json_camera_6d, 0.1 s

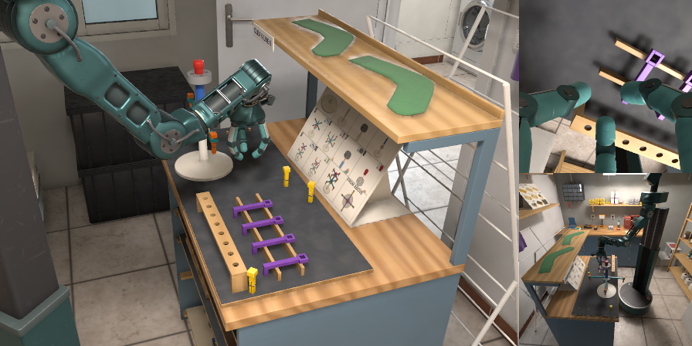R -35 -57 1405, -1 86 51, 28 49 -83, 31, tips 0 -24 153, 21 12 152, -20 12 153. Base. Camera 834, 1 -86 -51
{"arm": {"position": [-0.035, -0.057, 1.405], "rotation": [0.960, -0.134, 0.246, 0.279, 0.490, -0.826], "gripper": 0.031, "thumb": [0.000, -0.024, 0.153], "index": [0.021, 0.012, 0.152], "middle": [-0.020, 0.012, 0.153]}, "base": [0.000, 0.000, 0.000]}

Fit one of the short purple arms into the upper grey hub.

{"arm": {"position": [-0.024, -0.005, 1.397], "rotation": [0.954, -0.145, 0.263, 0.300, 0.487, -0.820], "gripper": 0.030, "thumb": [0.000, -0.024, 0.153], "index": [0.021, 0.012, 0.152], "middle": [-0.020, 0.011, 0.153]}, "base": [0.000, 0.000, 0.000]}
